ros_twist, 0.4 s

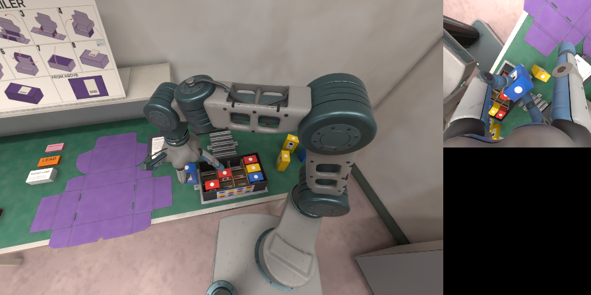R 262 309 234, 0 1 -100, 99 11 0, 27, tips 0 -23 156, 107 0 151, 0 23 156, -106 0 152. Base. Head 6 56. Camera 11 171 743, 56 6 -83, 11 -99 0

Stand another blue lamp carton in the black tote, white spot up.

twist: {linear: {x: 0.165, y: -0.090, z: -0.028}, angular: {x: 0.01, y: 0.01, z: 0.40}}
gripper: {position: 0.013}
thumb: {thumb_x: 0.000, thumb_y: 0.000, thumb_z: 0.000}
index: {index_x: 0.000, index_y: 0.000, index_z: 0.000}
middle: {middle_x: 0.000, middle_y: 0.000, middle_z: 0.000}
ring: {ring_x: 0.007, ring_y: 0.000, ring_z: 0.004}
cmd_vel: {linear: {x: 0.000, y: 0.000}, angular: {z: 0.000}}
head: {pan: 0.00, tilt: 0.00}
